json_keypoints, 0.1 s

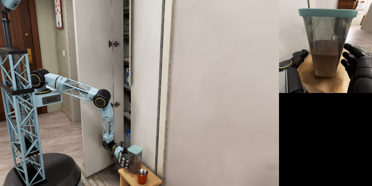R 523 -558 437, 16 -97 -20, -99 -16 0, 114, tips 0 -70 176, 30 66 178, 0 68 178, -30 68 178. Camera -481 -1638 1433, 68 68 -28, 71 -70 2
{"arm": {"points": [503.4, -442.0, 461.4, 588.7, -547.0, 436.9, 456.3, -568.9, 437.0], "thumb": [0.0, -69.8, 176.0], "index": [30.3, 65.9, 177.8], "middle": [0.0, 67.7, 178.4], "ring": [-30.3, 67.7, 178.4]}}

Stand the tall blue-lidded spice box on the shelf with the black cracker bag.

{"arm": {"points": [503.3, -442.0, 461.4, 581.9, -548.1, 436.8, 463.0, -567.7, 437.0], "thumb": [0.0, -64.8, 176.0], "index": [30.3, 53.9, 177.8], "middle": [0.0, 56.7, 178.4], "ring": [-30.3, 56.7, 178.4]}}
